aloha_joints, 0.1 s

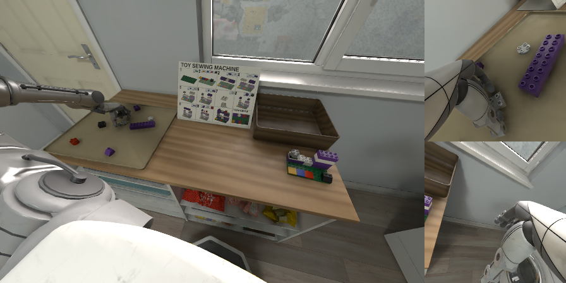R joints 36 125 -37 118 -84 48 -140, 463 -469 249, 0 0 -100, 97 -26 0, 104, tips 9 -10 133, 25 112 135, 7 113 135, -11 113 131. L joints 37 104 -73 90 120 -19 -16, 485 735 12, 0 -1 -100, -100 -5 0, 26, tips 15 -21 122, 17 -80 123, 7 -47 80, -11 -43 71. Torso joints 637. Base. Head 24 48. Camera 125 33 534, 61 27 -74, 41 -91 0
[0.654, 1.816, -1.275, 1.565, 2.096, -0.327, -0.276, 0.25, 0.015, -0.021, 0.122, 0.017, -0.080, 0.123, 0.007, -0.047, 0.080, -0.011, -0.043, 0.071, 0.621, 2.175, -0.648, 2.052, -1.466, 0.831, -2.450, 1.00, 0.009, -0.010, 0.133, 0.025, 0.112, 0.135, 0.007, 0.113, 0.135, -0.011, 0.113, 0.131, 0.637, 0.000, 0.000, 0.000, 0.418, 0.837]

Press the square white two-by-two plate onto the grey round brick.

[0.651, 1.813, -1.276, 1.565, 2.092, -0.320, -0.274, 0.25, 0.015, -0.022, 0.123, 0.016, -0.080, 0.123, 0.007, -0.047, 0.080, -0.011, -0.043, 0.071, 0.621, 2.175, -0.648, 2.052, -1.466, 0.831, -2.450, 1.00, 0.009, -0.010, 0.133, 0.025, 0.112, 0.135, 0.007, 0.113, 0.135, -0.011, 0.113, 0.131, 0.637, 0.000, 0.000, 0.000, 0.418, 0.837]
